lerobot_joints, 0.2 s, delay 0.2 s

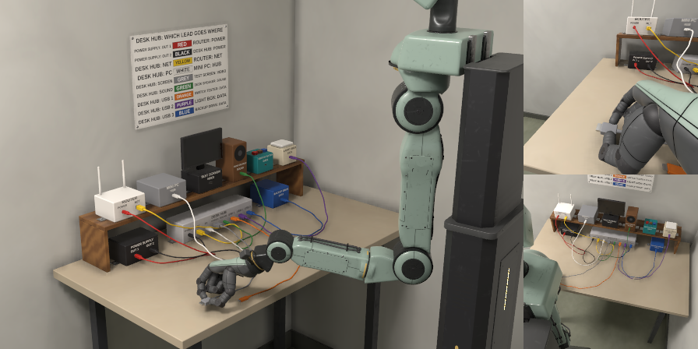R joints -29 -7 107 -7 -49 54, 529 270 802, 18 53 -83, 97 -22 7, 5, tips 23 39 128, 24 72 131, 8 53 79, -14 49 71. Torso joints 645. Base. Camera -641 1600 1760, 56 -76 -32, -80 -59 0
{"j1.pos": -29.0, "j2.pos": -7.5, "j3.pos": 107.5, "j4.pos": -7.1, "j5.pos": -48.7, "j6.pos": 54.2, "grip.pos": 4, "thumb_x.pos": 22.6, "thumb_y.pos": 38.6, "thumb_z.pos": 128.4, "index_x.pos": 24.0, "index_y.pos": 72.2, "index_z.pos": 131.3, "middle_x.pos": 8.2, "middle_y.pos": 52.5, "middle_z.pos": 78.6, "ring_x.pos": -13.6, "ring_y.pos": 49.4, "ring_z.pos": 70.7, "t1.pos": 644.6, "forward.pos": 0.0, "left.pos": 0.0, "turn_left.pos": 0.0}

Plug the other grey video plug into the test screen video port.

{"j1.pos": -28.4, "j2.pos": -7.7, "j3.pos": 107.9, "j4.pos": -7.1, "j5.pos": -48.9, "j6.pos": 54.3, "grip.pos": 0, "thumb_x.pos": 23.6, "thumb_y.pos": 48.7, "thumb_z.pos": 124.4, "index_x.pos": 26.3, "index_y.pos": 60.2, "index_z.pos": 125.4, "middle_x.pos": 8.2, "middle_y.pos": 53.0, "middle_z.pos": 75.7, "ring_x.pos": -13.6, "ring_y.pos": 51.4, "ring_z.pos": 67.3, "t1.pos": 644.6, "forward.pos": 0.0, "left.pos": 0.0, "turn_left.pos": 0.0}
